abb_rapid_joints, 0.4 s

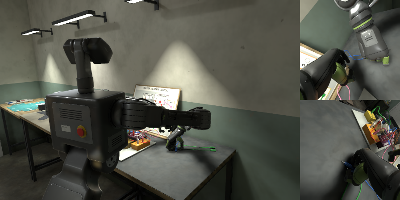R joints 75 38 -92 68 112 -74 -91, 501 -205 -2, 6 -13 -99, -41 90 -14, 12, tips 17 28 106, 18 66 107, 6 44 75, -10 40 66, -22 39 59. L joints 86 3 -100 64 79 -43 19, 575 -112 75, 0 0 -100, -67 74 0, 12, tips 17 -28 106, 17 -66 108, 7 -43 74, -10 -40 66, -21 -39 60. Torso joints 397. Base. Camera -568 -606 564, 86 46 -21, 46 -89 -4
T_ROB_R: MoveAbsJ [74.7,37.7,-91.7,68.2,112.4,-73.9,-91.0], vmax, fine, tool0;
T_ROB_R: g_MoveTo 12.1;
T_ROB_R: Set_thumb [17.4,27.7,106.2];
T_ROB_R: Set_index [17.6,65.7,107.1];
T_ROB_R: Set_middle [5.8,43.9,74.7];
T_ROB_R: Set_ring [-9.8,40.5,66.1];
T_ROB_R: Set_little [-21.6,38.9,59.4];
T_ROB_L: MoveAbsJ [86.0,3.3,-100.4,64.0,79.3,-43.1,19.2], vmax, fine, tool0;
T_ROB_L: g_MoveTo 12.0;
T_ROB_L: Set_thumb [17.0,-27.7,106.4];
T_ROB_L: Set_index [17.3,-66.3,108.0];
T_ROB_L: Set_middle [6.6,-43.2,73.6];
T_ROB_L: Set_ring [-10.0,-40.3,65.9];
T_ROB_L: Set_little [-21.1,-38.8,59.8];
Set_torso [397.1];
Set_base [0.0,0.0,0.0];

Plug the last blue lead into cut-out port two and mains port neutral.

T_ROB_R: MoveAbsJ [72.9,37.5,-89.5,66.5,115.8,-75.0,-93.8], vmax, fine, tool0;
T_ROB_R: g_MoveTo 12.3;
T_ROB_R: Set_index [16.6,65.7,108.1];
T_ROB_R: Set_middle [5.7,43.4,74.1];
T_ROB_R: Set_ring [-9.8,40.5,66.2];
T_ROB_R: Set_little [-21.4,38.9,59.4];
T_ROB_L: MoveAbsJ [86.0,3.4,-100.4,64.2,79.3,-43.2,19.3], vmax, fine, tool0;
T_ROB_L: g_MoveTo 12.1;
T_ROB_L: Set_thumb [17.0,-27.3,106.7];
T_ROB_L: Set_index [16.9,-66.3,108.0];
T_ROB_L: Set_middle [6.6,-43.6,73.4];
T_ROB_L: Set_ring [-10.0,-40.4,65.4];
T_ROB_L: Set_little [-20.9,-38.8,59.8];
Set_base [-0.1,0.0,0.0];
